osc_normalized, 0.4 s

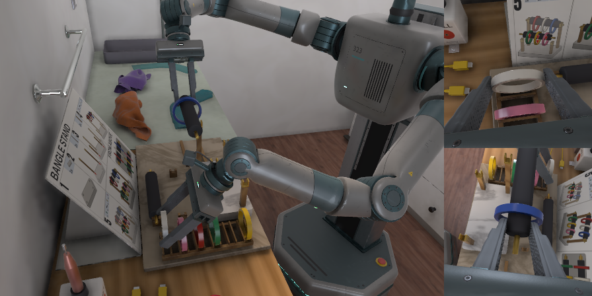R 699 -162 276, 19 57 -80, 95 -32 0, 35. L 876 71 88, 57 -30 -77, -33 -94 12, 79. Base. Camera 1072 590 682, -46 -69 -56, -85 53 4

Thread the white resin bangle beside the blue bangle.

[0.000, 0.000, 0.000, 0.000, 0.000, 0.000, 0.99, -0.027, -0.070, 0.200, 0.022, -0.042, -0.443, -0.08, 0.000, 0.000, 0.000]
